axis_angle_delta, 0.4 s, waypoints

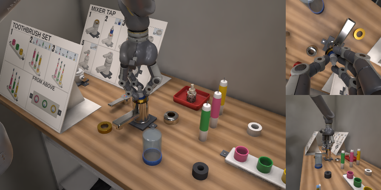R 573 -180 132, 0 0 -100, -16 99 0, 19, tips 0 -21 175, 30 6 177, 0 21 178, -30 5 177. Base. Camera -111 -482 616, 76 33 -56, 38 -93 -2

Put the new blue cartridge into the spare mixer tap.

position: 0.0 0.0 -0.1; rotation: 0.00 -0.09 1.00 0.8; gripper: 2.3; thumb: 0.0 -0.2 0.0; index: 0.0 0.2 0.0; middle: 0.0 0.3 0.0; ring: 0.0 0.2 0.0
base: 0.0 0.0 0.0
